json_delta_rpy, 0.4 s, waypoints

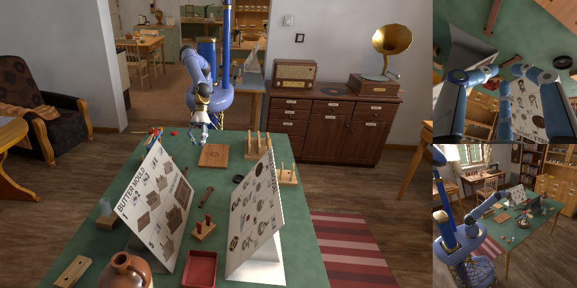R 761 79 175, 50 -1 -87, 0 100 -2, 23, tips 0 -20 146, 17 10 147, -17 10 147. Base. Camera 1867 270 801, -87 -8 -49, -10 99 1

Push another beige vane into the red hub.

{"arm": {"position": {"x": -4.0, "y": 13.2, "z": -5.2}, "rotation": {"roll": 0.4, "pitch": 0.3, "yaw": 0.1}, "grip": 0.17, "thumb": {"thumb_x": 0.0, "thumb_y": 0.0, "thumb_z": -0.1}, "index": {"index_x": 0.3, "index_y": 0.2, "index_z": 0.1}, "middle": {"middle_x": 0.1, "middle_y": 0.5, "middle_z": 0.3}}, "base": {"forward": 0.4, "left": -0.5, "turn_left": 0.0}}
